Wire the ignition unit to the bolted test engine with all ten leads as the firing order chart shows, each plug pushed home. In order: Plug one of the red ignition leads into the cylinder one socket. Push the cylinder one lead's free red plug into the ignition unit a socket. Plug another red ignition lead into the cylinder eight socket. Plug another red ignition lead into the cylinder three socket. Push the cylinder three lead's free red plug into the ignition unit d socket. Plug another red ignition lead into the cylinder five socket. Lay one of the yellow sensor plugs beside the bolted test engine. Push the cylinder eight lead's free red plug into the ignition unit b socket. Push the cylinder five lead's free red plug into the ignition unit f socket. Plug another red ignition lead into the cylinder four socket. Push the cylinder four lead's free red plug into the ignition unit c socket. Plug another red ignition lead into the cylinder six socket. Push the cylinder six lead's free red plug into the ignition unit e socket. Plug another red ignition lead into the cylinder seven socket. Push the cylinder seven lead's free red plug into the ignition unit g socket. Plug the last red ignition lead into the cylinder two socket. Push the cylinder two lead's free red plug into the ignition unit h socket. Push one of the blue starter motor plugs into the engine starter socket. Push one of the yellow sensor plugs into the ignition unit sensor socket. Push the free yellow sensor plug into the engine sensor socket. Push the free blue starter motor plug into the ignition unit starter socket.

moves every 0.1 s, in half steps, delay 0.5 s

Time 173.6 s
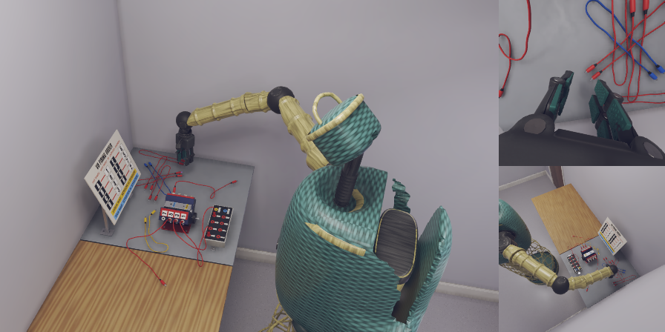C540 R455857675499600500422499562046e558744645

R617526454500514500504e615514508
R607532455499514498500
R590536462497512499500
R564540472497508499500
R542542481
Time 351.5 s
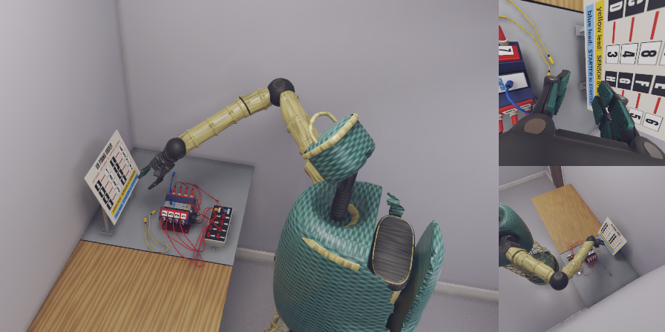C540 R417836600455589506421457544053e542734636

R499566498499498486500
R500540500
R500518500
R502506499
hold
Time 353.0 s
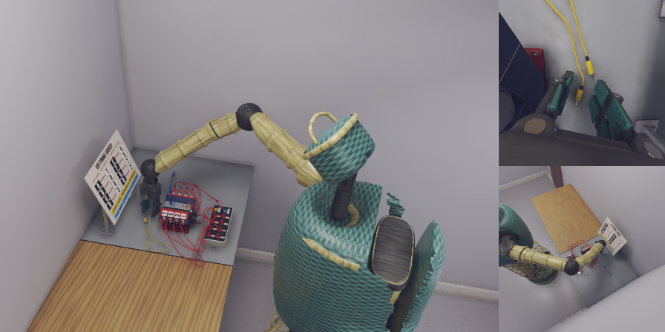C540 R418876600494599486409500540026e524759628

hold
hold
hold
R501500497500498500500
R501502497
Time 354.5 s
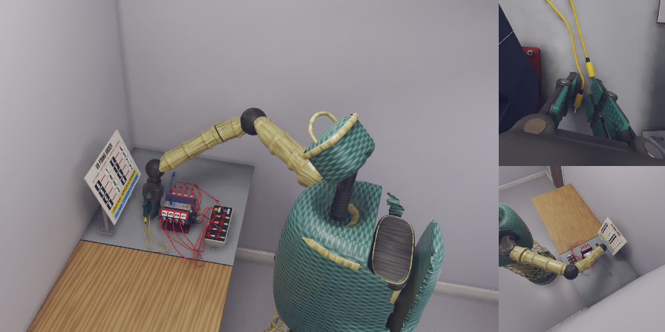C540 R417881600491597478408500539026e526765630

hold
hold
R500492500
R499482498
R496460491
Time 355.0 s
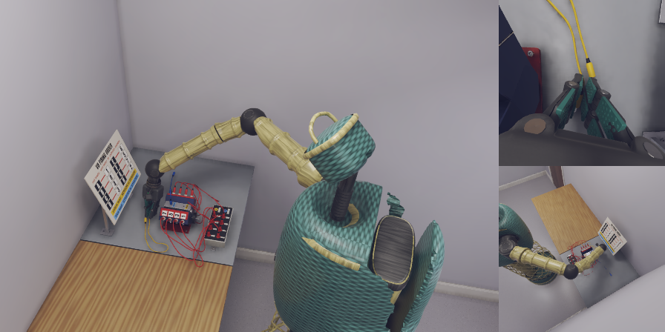C540 R417881600491597478408500539009e526765630

R494438481
R489416466
R483402451
R482392445503502503500
R488388447506504509500
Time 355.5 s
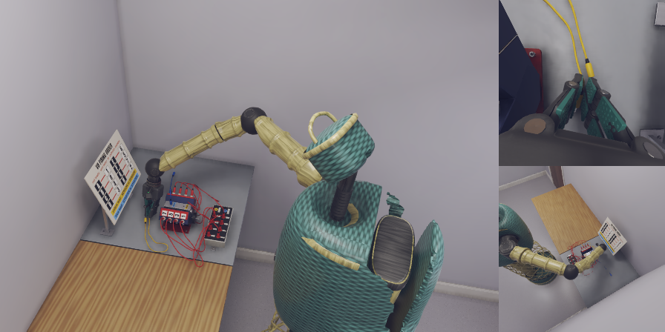C540 R417877599490597478408500539009e527762630

R499384460513508521500
R511380478517516532500
R524380495517526538500
R532380505513536538500
R538378509503548535500
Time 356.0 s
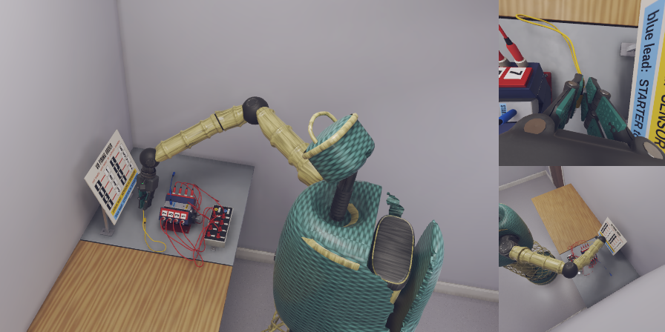C540 R413851588487597481409496540009e527747630

R539376511491556532500e589458525
R537376513482562531500e588478526
R537380513475564529500e582488523
R535384512468562528500e575494520
R532388511464560527500e568500518
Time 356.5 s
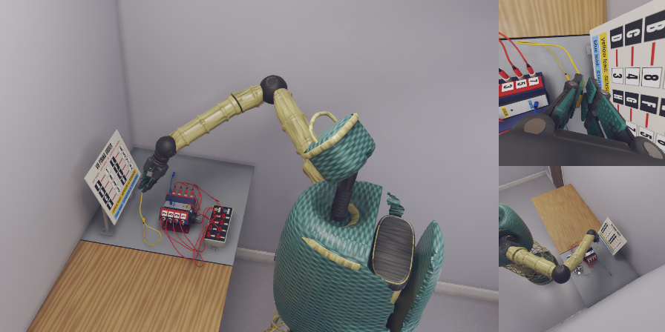C540 R419819587454589502430462561009e547723635

R530394510464554523500e554498511
R524398507466548518500e543494506
R515400505472534511500
R508400503481522507500
R505408502493512503500
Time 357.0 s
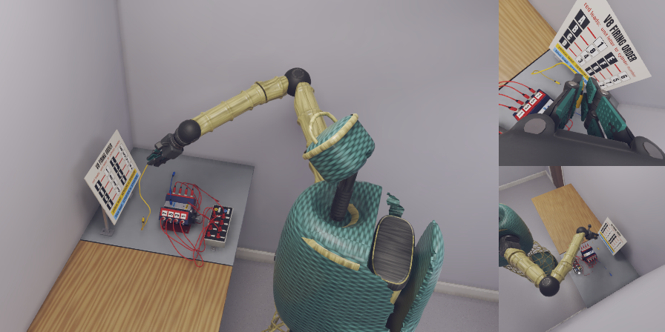C540 R429787590436575515486470594009e569720641

R502420499498504501500
R499442498
R497462499
R498482501
R500494500
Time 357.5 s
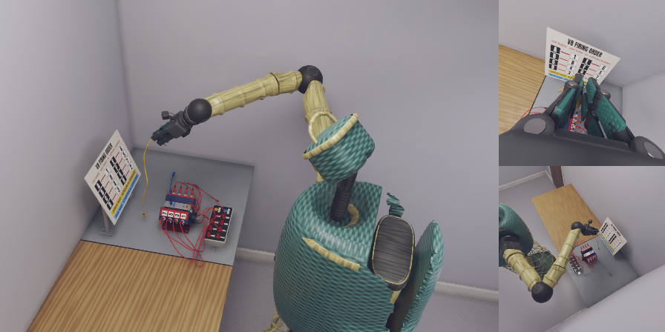C540 R434760591432571518516490598009e578716641

hold
hold
hold
hold
hold
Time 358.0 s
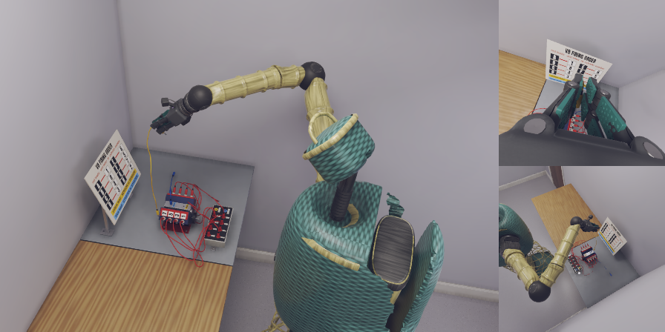C540 R434751592432571518516490598009e578712640

hold
hold
hold
hold
hold
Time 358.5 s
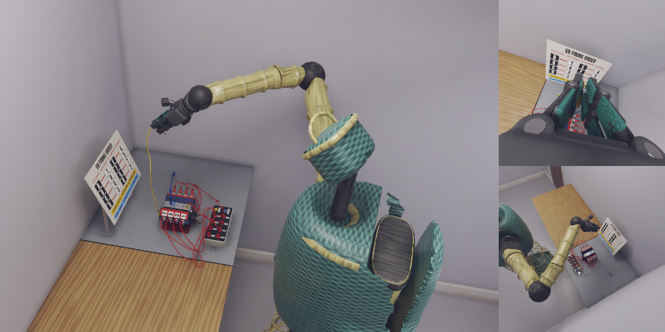C540 R434751592432571518516490598009e578712640

hold
hold
hold
hold
hold
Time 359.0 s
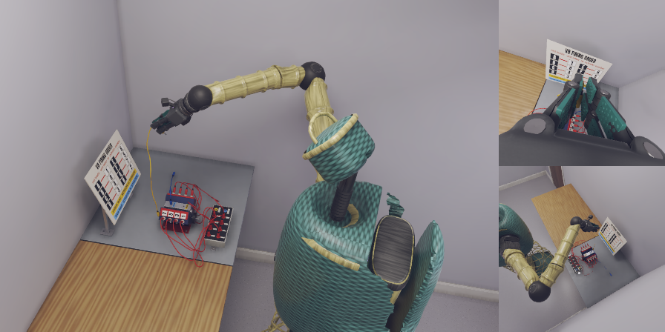C540 R434751592432571518516490598009e578712640

hold
hold
hold
hold
hold
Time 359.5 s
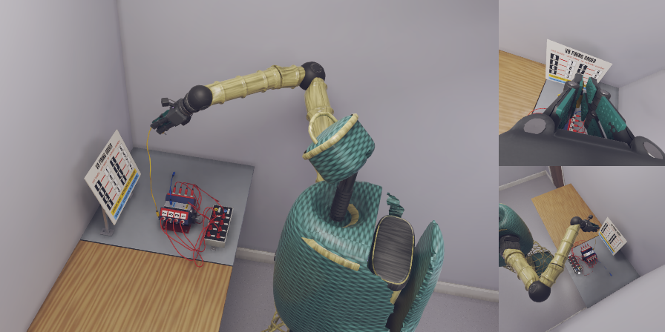C540 R434751592432571518516490598009e578712640

hold
hold
R500498500
R499496503
R500494506
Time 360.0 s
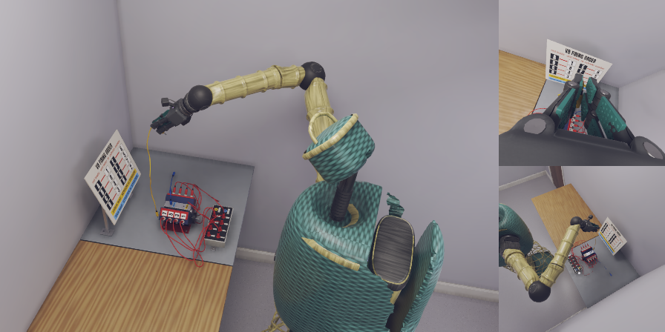C540 R434751592432571518516490598009e578712640

R500492511
R499488520
R498484527
R500480537
R501478545
R503476557497500499500
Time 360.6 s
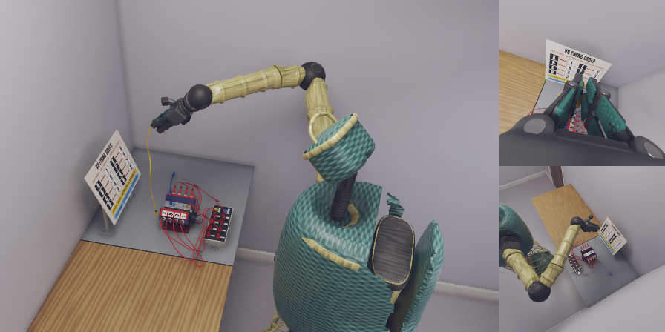C540 R434750593432571518516490598009e579713640

R506478564e524522512
R509478576
R512480584500500500500
R517480592497500499500
R521482597
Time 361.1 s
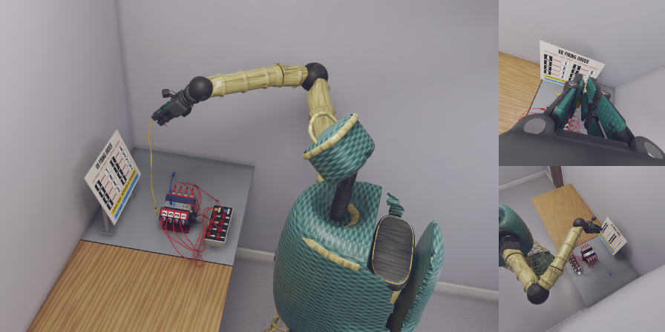C540 R434746603432571518516491598009e583714641

R529488600
R536494602499500498500
R545502603497500499500
R552508598497500499500
R560520590497500499500
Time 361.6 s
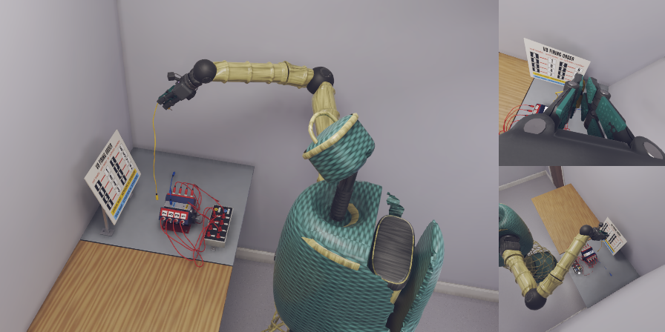C540 R437741625433573516515493599009e592721644

R567528581
R572536573499500498500
R577542564499500496500
R579548553497500497500
R580554539
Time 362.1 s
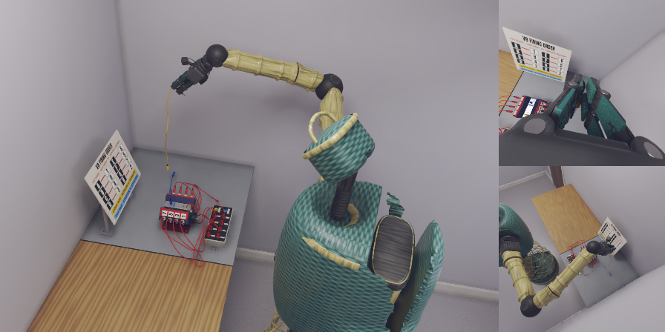C540 R449741652434574513515495599009e605731647

R580562522497500499500
R576566508
R571568494
R561568480499500496500
R545570463503504490500
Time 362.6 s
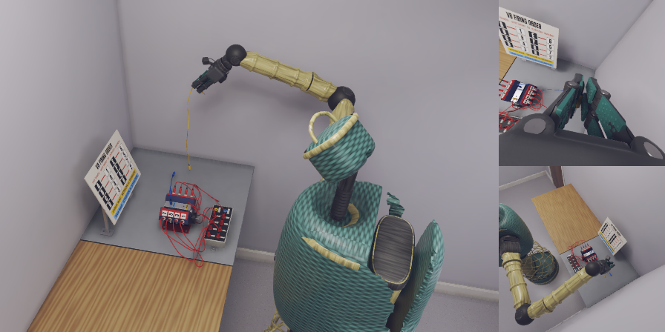C540 R469752670435575512514497599009e623747647

R528570446509510486500
R507568426520518479500
R490568409528524474500
R478570397536522482500
R475574394537514496500
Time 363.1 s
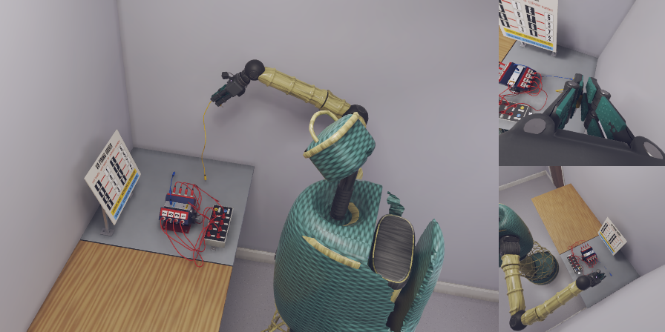C540 R488771671436576511515498599009e639765643

R482576400536500516500
R489578412533490528500
R497574428529486534500
R499568444525484531500
R502566456523484530500
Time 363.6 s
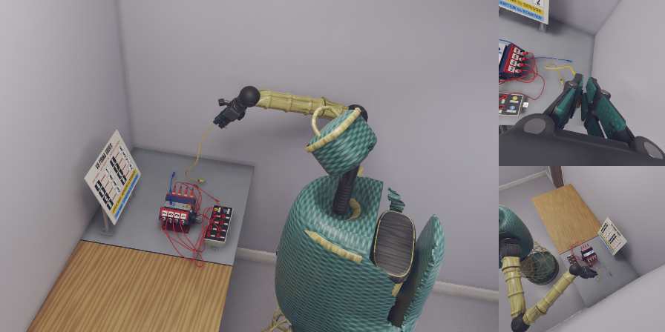C540 R489791652452579539529473592009e631759646

R506568465519486531500
R512570471513486532500
R513572467510486530500
R513570456506484532500
R516576448494482535500
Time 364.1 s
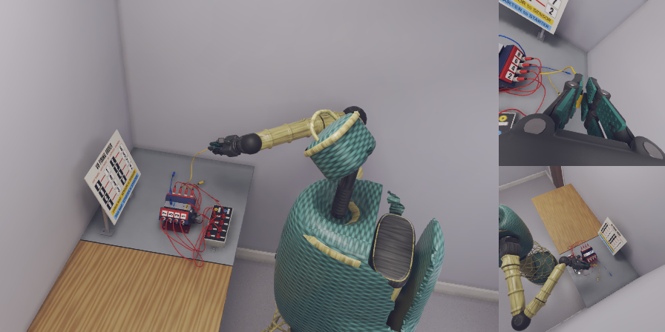C540 R486809629432550553531454583009e636766644

R522582448484478536500
R527584453475474536500
R529586460470472533500e474504504
R527588470467474530500e443502514
R518590480470476527500e402504519
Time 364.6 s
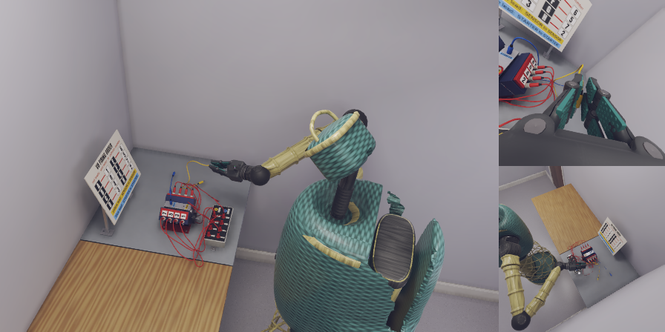C540 R489827619414522546534456583009e634766645

R504580488477480522500
R488560492485488512500
R483538494493496505500
R486520497
R493510498
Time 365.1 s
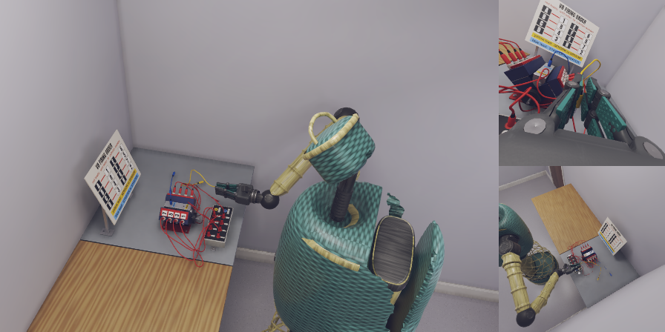C540 R496849607402502522522489597009e619767648

hold
R501502502
hold
hold
hold
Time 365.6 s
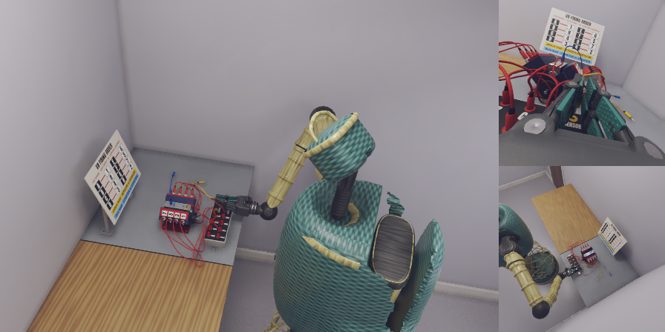C540 R494862606401495515515499599009e602769650

hold
hold
hold
R500502500
R500506500
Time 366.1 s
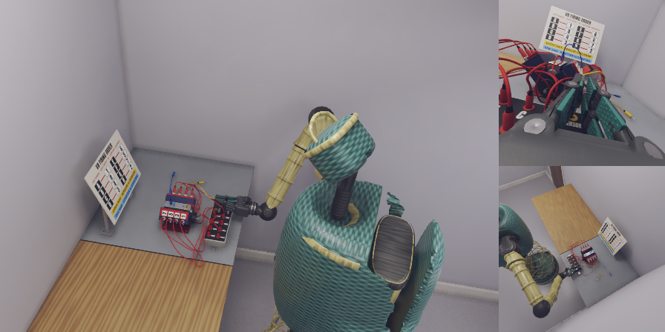C540 R494863606401495515515499599009e601769650

R500508500
R500510500
R500510500
R501510497
R503510497
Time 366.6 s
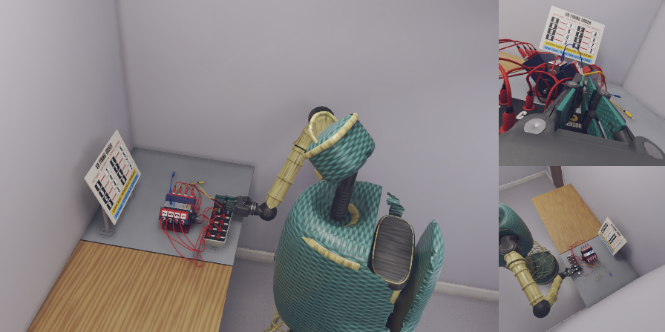C540 R494863606401495515515499599009e601770650

R504514499
R504518499
R500518500
R500516500
R500500500500500500500
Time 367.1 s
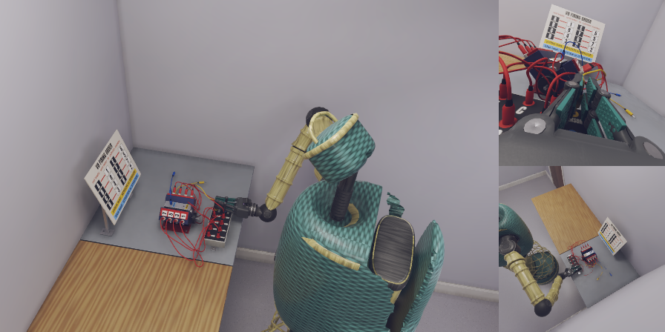C540 R494865606401494515515499599009e598771650

R500500500499500498500
hold
R500500500499500498500
R499500498
hold
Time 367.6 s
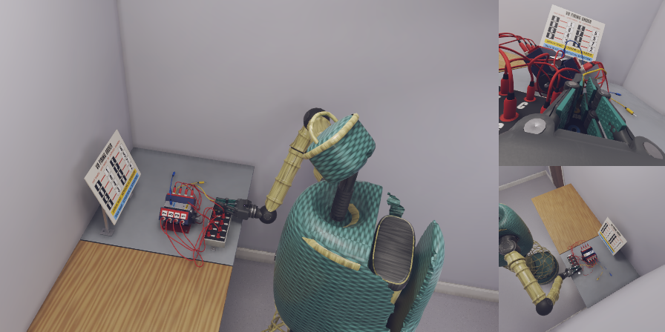C540 R494867606401493515515499599009e596772650

hold
R502504499499498498500
R502506499
R502508499
R501510497
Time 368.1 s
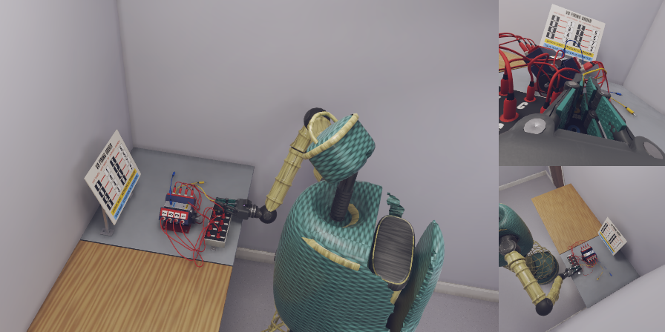C540 R494867606401494515515499599009e597772650

hold
hold
hold
R500510500498500494500
R497510499498500490500
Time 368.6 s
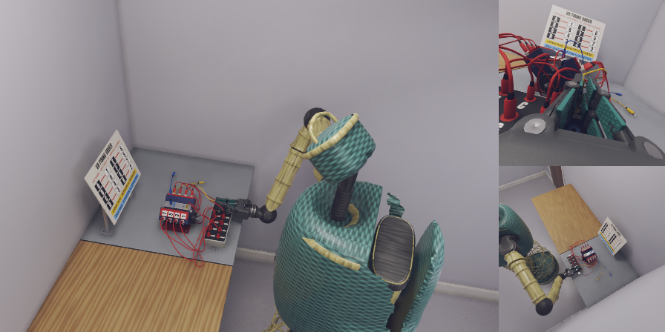C540 R494867606401493514514499599009e596772650

R496510500497500486500
R496512500496500484500
R496512500498500484500
R496512500498500484500
R494512500497498486500
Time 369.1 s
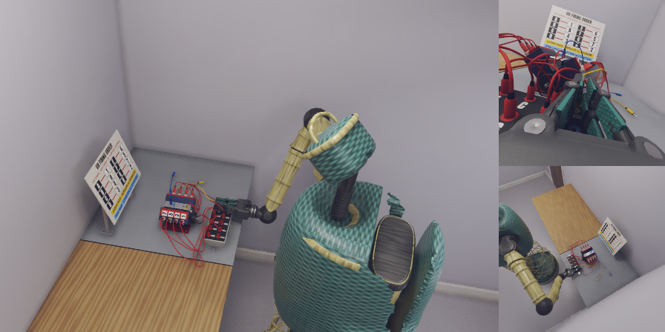C540 R494867606401494514515499599009e597771650

R496512500
hold
hold
hold
hold
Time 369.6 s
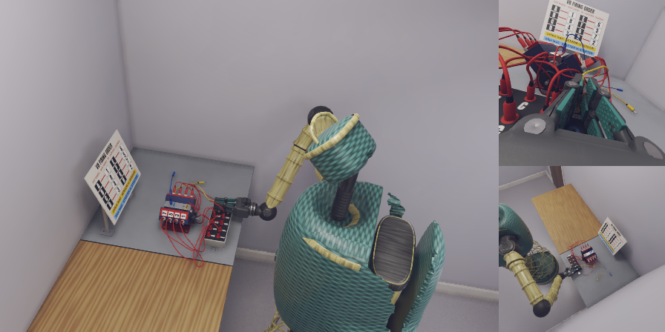C540 R493867606401504515515499599010e602768650

R497512499499500498500
R499512498501500502500
R501512497500500506500
R501510497500500506500
R502510499500500506500
R502510499499498509500
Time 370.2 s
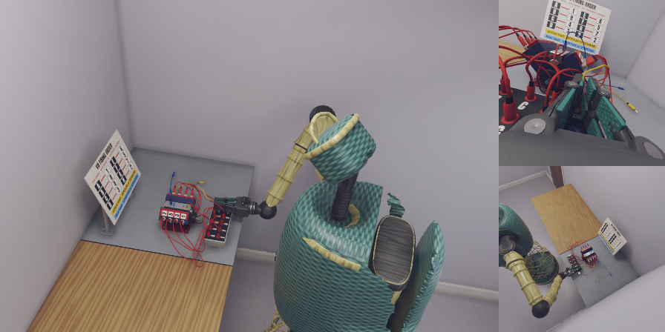C540 R493867607401505515514499599009e602768650

R502508499500498506500
R499506498501500502500
R499506498
R499508498
hold
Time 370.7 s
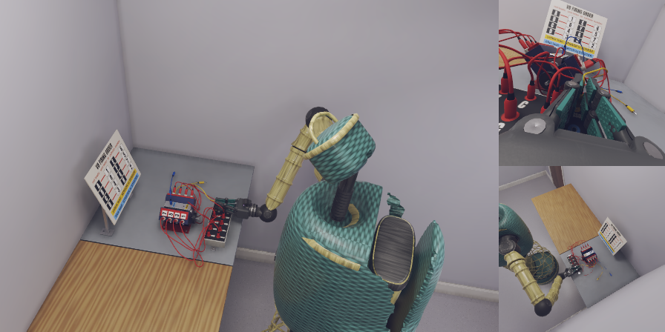C540 R494867606401496514514499599009e597771650

hold
hold
R497508499498500494500
R496508500496500491500
R496508500497500488500
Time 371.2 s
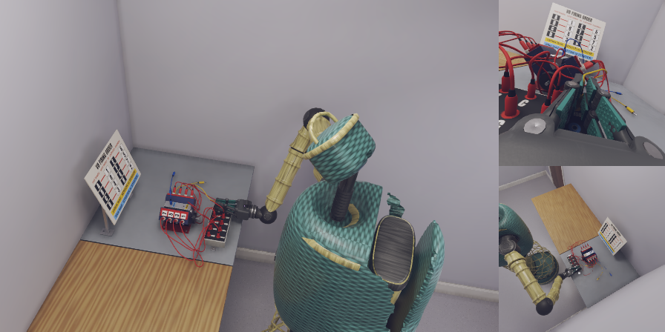C540 R495867606401494515515499599009e596772650

R494506500497498488500
R494508500497498486500
R493510498499500486500
R493512498
hold
R496514500
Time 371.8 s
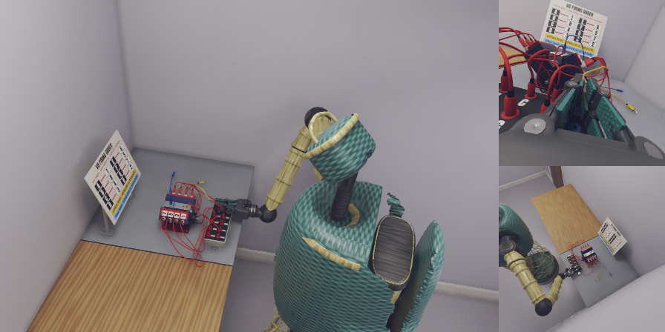C540 R494868606401500515515499599009e598770650

hold
hold
R496512500
R496512500499498498500
R497512499498500501500
R498512501499500503500
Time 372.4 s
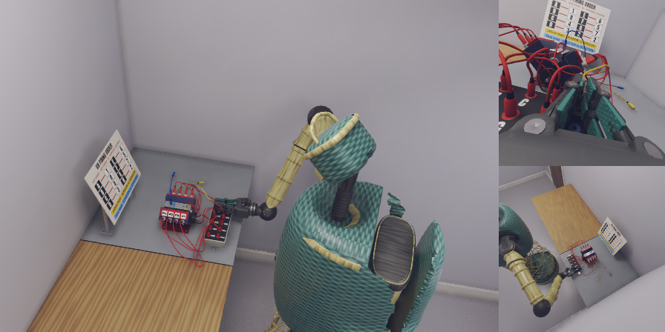C540 R494868606401504515515499599009e600769650

R498508501499500503500
R499508498501500502500
R499508498501500502500
hold
R497510499
hold
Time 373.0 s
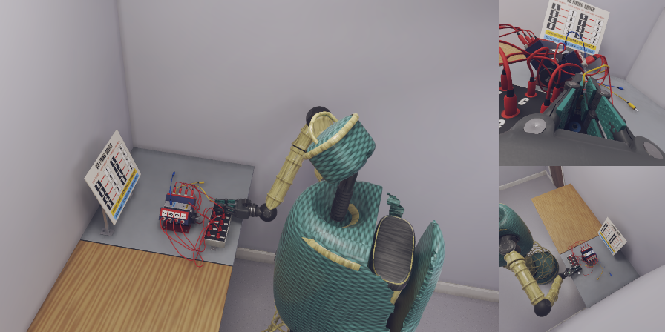C540 R494868606401502515515500599009e598770650

hold
hold
R498502501500500500500
hold
hold
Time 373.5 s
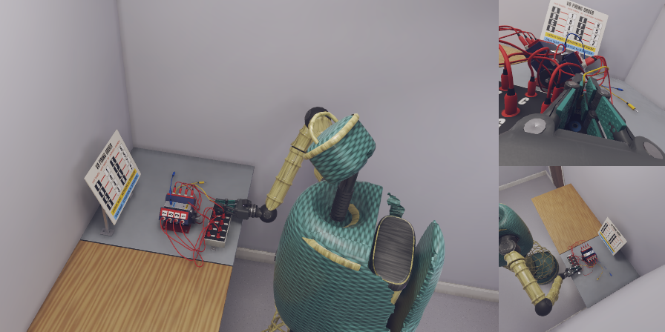C540 R494868606401500515515499599009e597770650

hold
R499500498
hold
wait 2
R500500500500500500510
R500500500500500500507
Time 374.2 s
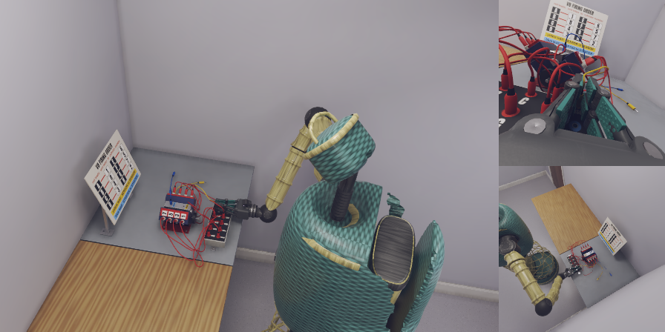C540 R494868606401500515515499599009e597770650

hold
hold
hold
hold
hold
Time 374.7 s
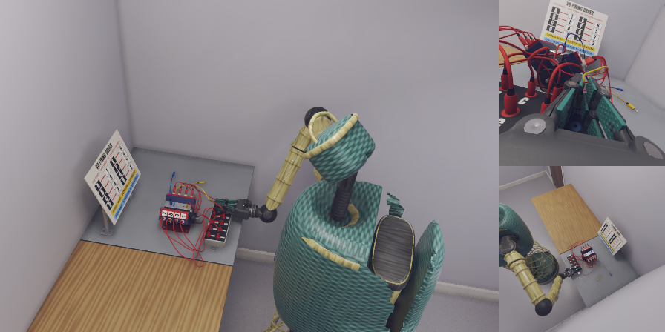C540 R494869607401500515515499599017e597770650

R506504498
R512504497499498498500
R522492496501498497500
R530474495503500497500
R528454495508500493500
R521440498512500491500
R515436500513500489503
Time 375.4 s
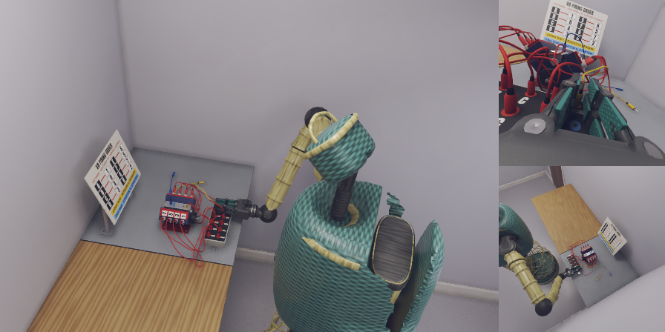C540 R495869606401500515515499599016e598770650

R504440505516498485503
R497444508517496483500e646528455
R493444514518496480504e617526454
R485454523517496478500
R477464533516494476500
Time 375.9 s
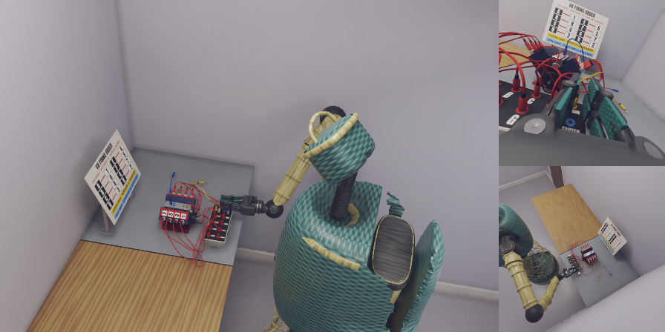C540 R501859606401505515515492599016e626767647

R469474540515494473500
R468480543513494473508
R468488543511494474500
R468496543509494475500
R466500544509496475500
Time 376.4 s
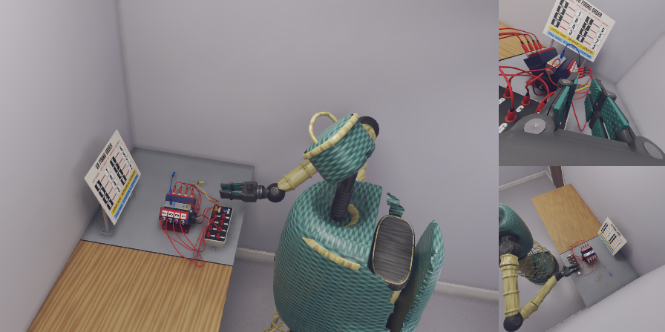C540 R499845610403521515509475596023e652771638

R465502546509496475508
R466502544507496476500
R469504540506494476500
R471504540506494476500
R469504542507494476500
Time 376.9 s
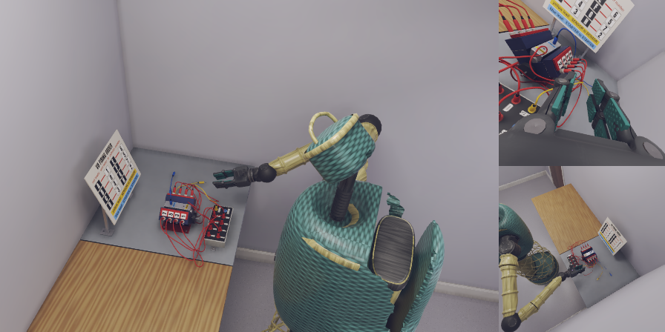C540 R491842622410542512496464593031e648767640

R469508542506494472507
R466520546503494464500
R465530546501494459500
R463538547501494452507e405506521
R464554551496494441500e379508520
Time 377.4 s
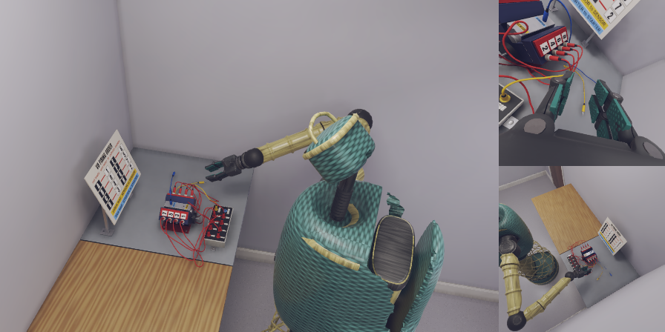C540 R482843634421560511483461591039e638765644

R466572550493496434505e350512517
R466582546492498432500e338512508
R472586539495498438500e338522498
R479576530496498452500
R488564520498500468500
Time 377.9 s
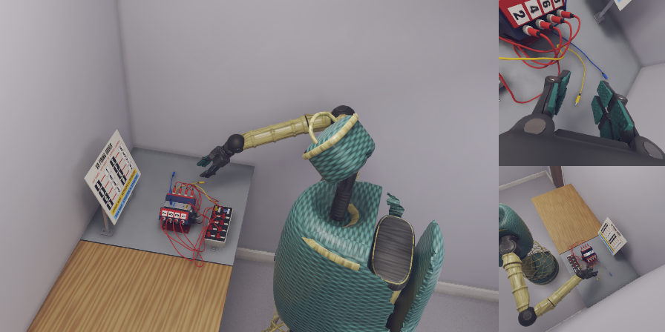C540 R473851647447585507464470588053e614766649

R497546510502502482500
R501530504502500495503
R502514499502500499500
hold
hold
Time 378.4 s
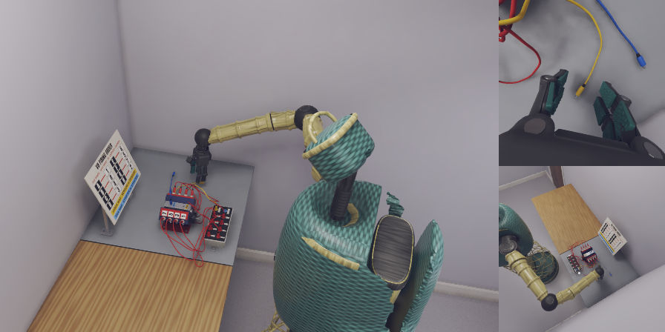C540 R466872658496600499453499588058e579771649

hold
hold
hold
R498500501501514502482
R499502503501526502465
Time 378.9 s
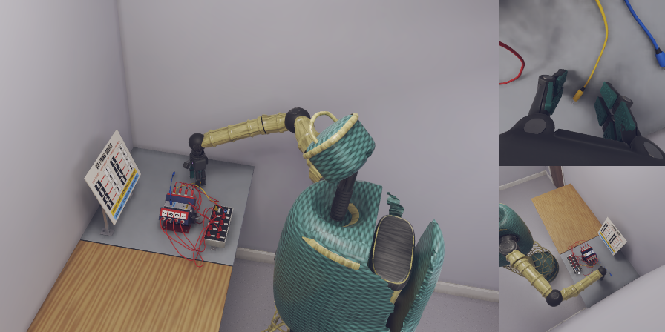C540 R466877658501600499453501588061e575772648

R501504504501532502500
R501502504501530502500
R501500502500518500500
hold
hold
hold
